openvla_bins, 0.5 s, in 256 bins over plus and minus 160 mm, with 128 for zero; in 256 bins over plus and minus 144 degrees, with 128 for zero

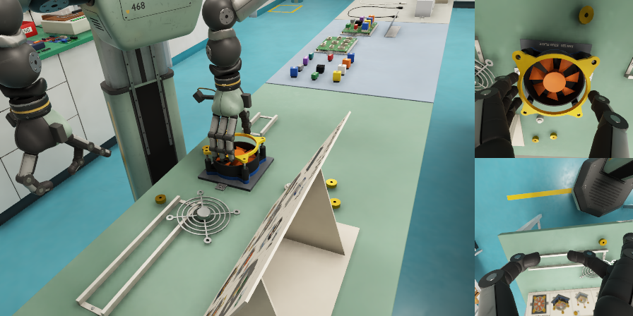R -338 44 734, 7 83 55, 48 -51 71, 39, tips 0 -29 129, 23 102 129, 0 27 131, -23 101 131. L -5 -42 960, 11 84 53, 46 -51 72, 115, tips 0 67 146, 23 -63 147, 0 -66 147, -23 -62 147. Base. Camera 573, -8 -84 -54

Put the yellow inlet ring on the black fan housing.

128 128 128 128 128 128 78 128 128 128 128 128 128 128 128 128 128 128 128 128 130 131 128 128 128 202 128 128 128 128 129 129 128 128 128 128 129 129 128 128 128
